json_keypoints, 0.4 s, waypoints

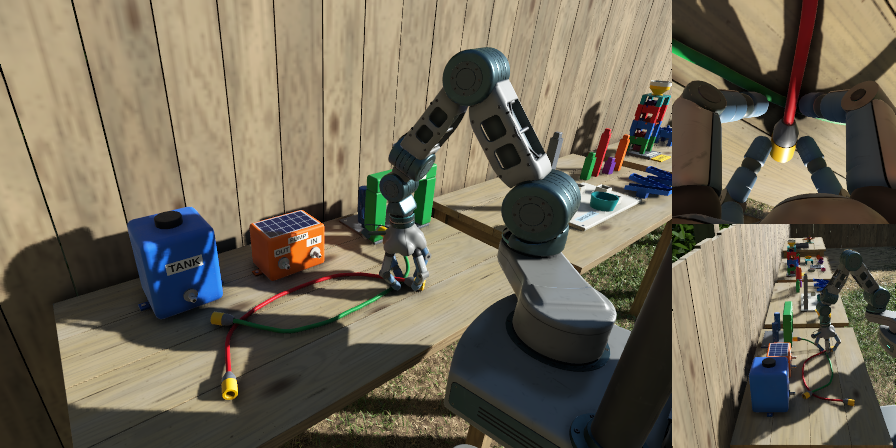R 436 -124 23, -14 -8 -99, -26 -96 11, 46, tips 0 -34 156, 33 0 156, 0 32 156, -32 0 156. Base. Camera -45 639 630, 62 -64 -45, -72 -70 1
{"arm": {"points": [452.6, -114.5, 141.1, 444.8, -91.9, 19.0, 427.6, -155.4, 26.2], "thumb": [0.0, -33.5, 155.8], "index": [32.6, 0.0, 155.5], "middle": [0.0, 31.7, 155.5], "ring": [-31.5, 0.0, 155.5]}, "base": [0.0, 0.0, 0.000]}

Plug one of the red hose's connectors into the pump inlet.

{"arm": {"points": [454.5, -115.6, 140.4, 449.5, -85.1, 17.2, 426.1, -164.0, 26.5], "thumb": [0.0, -43.1, 158.4], "index": [39.9, 0.0, 157.7], "middle": [0.0, 39.8, 157.5], "ring": [-39.7, 0.0, 157.5]}, "base": [0.1, 0.0, 0.000]}
